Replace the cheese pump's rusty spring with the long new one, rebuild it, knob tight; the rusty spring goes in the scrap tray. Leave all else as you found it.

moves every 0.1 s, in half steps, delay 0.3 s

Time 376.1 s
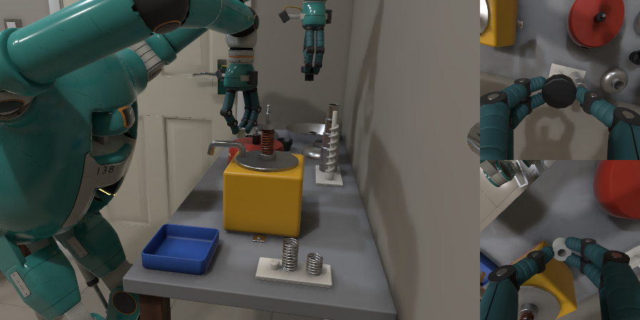C518 R501551472500600499570501572013t500485645i512514646m488514646e470485404 L544516492500600500498500600034t500526645i512475646m488475646e493467546

R498596500500502500500
R500572500
R502548498
R500532500
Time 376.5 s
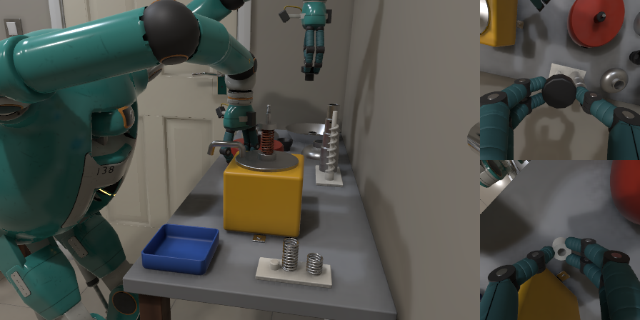C518 R501576472499600500571501570013t500485645i512514646m488514646e475499405 L544516491500600500498500600034t500526645i512475646m488475646e493468546

R500522500
R498520500
R498518500500500500500
hold
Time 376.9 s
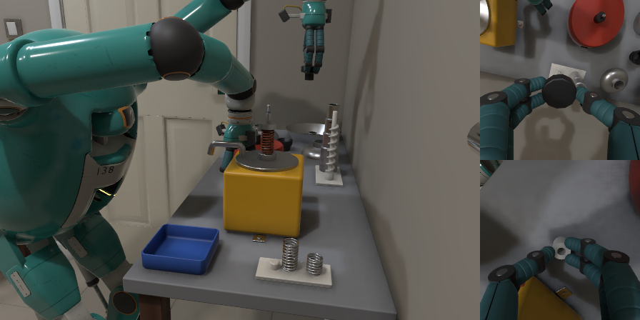C518 R501582472500600500572500570012t500485644i512514646m488514646e475503405 L544516491500600500498500600034t500526645i512475646m488475646e493468546

hold
R500510500
R500504500
hold
hold
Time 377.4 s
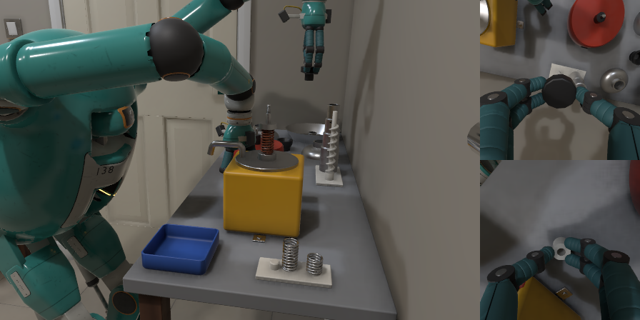C518 R501582472501600500572500570012t500485644i512514646m488514646e475503405 L544516491500600500498500600034t500526645i512475646m488475646e493468546

hold
R500504500t500505498i500496499m500496499
R500502500t500499500i500499500m500499500
R500500500t500498500i500501500m500501500
R498496498t500498500i500503500m500503500
R498478498t500497500i500504500m500504500
R500454500t500492500i500510500m500510500e494470499
R502426500500498500500t500488500i500513500m500514500e490454497
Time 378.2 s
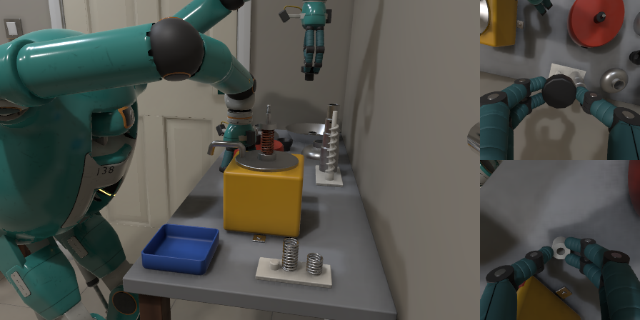C518 R501582472500600500572500570015t500482645i512515646m488515646e475503405 L544516492500600500498500600034t500526645i512475646m488475646e493468546

R502404500m500511500e486446498
R502396500500498500500t500494500
R500396500i500503500
R502392498500498500500t500499501
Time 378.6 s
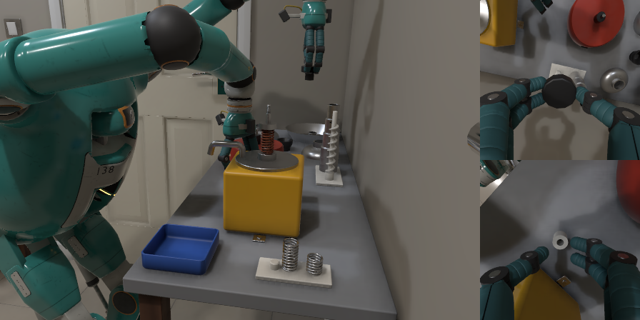C518 R501570472500600500571500570035t500473645i512525646m488526646e473494404 L544516492500600500498500600034t500526645i512475646m488475646e493467546

R503396493500496500500e480450501
R507400481
R515406462498496502500
R522424438498496502500
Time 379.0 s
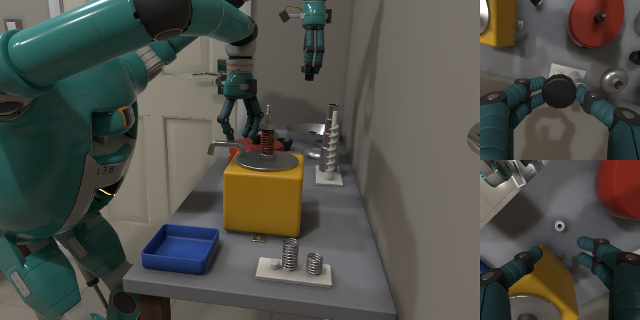C518 R501547472500600500570499572043t500469645i512529646m488529646e469484403 L544516492500600500498500600034t500526645i512475646m488475646e493467546

R530440423500496500500
R532456411500496500500
R533466404e483496452
R533470404498496500500e482494458
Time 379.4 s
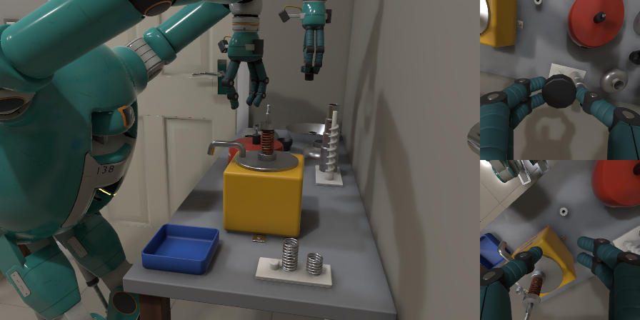C518 R505528462500600500567500574043t500469646i512530646m488530646e465478397 L544516492500600500498500600034t500526645i512475646m488475646e493467546

R532476411e485498464
R525510434500498500500e493512467
R514548460500498500500e500524470
R506562483
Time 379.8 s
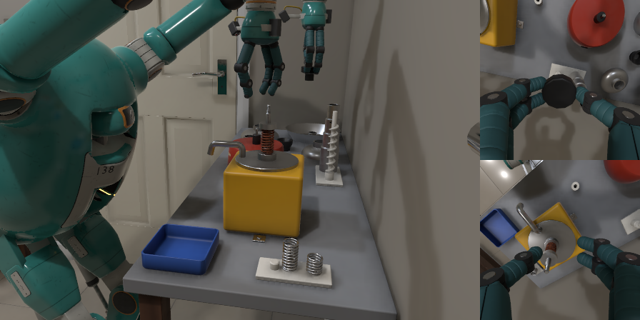C518 R512520441500600500565500576043t500469646i512530646m488530646e461478387 L544516491500600500498500600034t500526645i512475646m488475646e493467546

R501560496
R500550500
R500538500
R500520500
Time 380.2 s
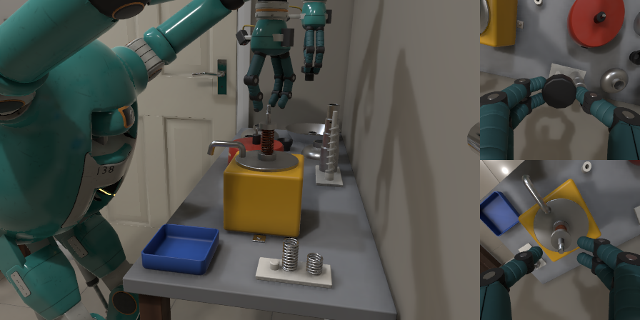C518 R515529434500600500564500577043t500469646i512530646m488530646e462483382 L544516491500600500498500600034t500526645i512475646m488475646e493467546

hold
hold
hold
Rt500505500i500496501m500496501
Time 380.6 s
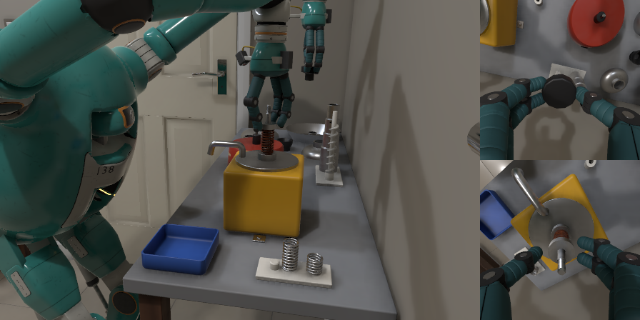C518 R515536433500600500564500576043t500469646i512530646m488530646e462486381 L544516491500600500498500600034t500526645i512475646m488475646e493467546

hold
Rt500505500i500495500m500495500
Rt500505500i500494500m500494500
Rt500505500i500494500m500494500
Rt500505500i500495500m500494500
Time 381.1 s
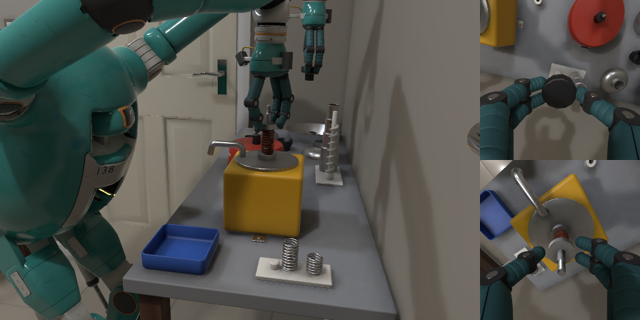C518 R515536434500600500564500576035t500474646i512526647m488526647e462486381 L544516492500600500498500600034t500526645i512475646m488475646e493467546

Rt500505500i500498500m500494500
Rt500502499i500498499m500498499
Rt500506498i500495498m500496498
R500502500t500510496i500491497m500492497
Rt500513495i500490497m500490497
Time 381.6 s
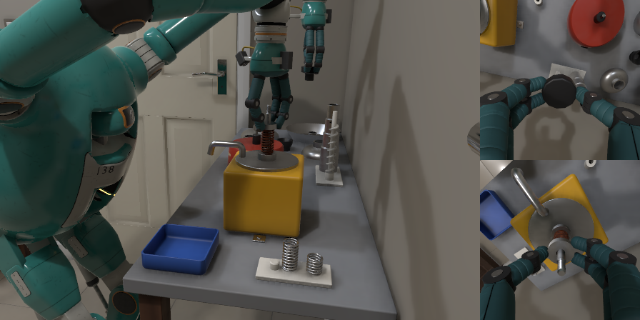C518 R515536434500600500564500576027t500478646i512522647m488521647e462486381 L544516491500600500498500600034t500526645i512475646m488475646e493467546

Rm500491497
Rt500512496i500490497
hold
R500492500
R500478500
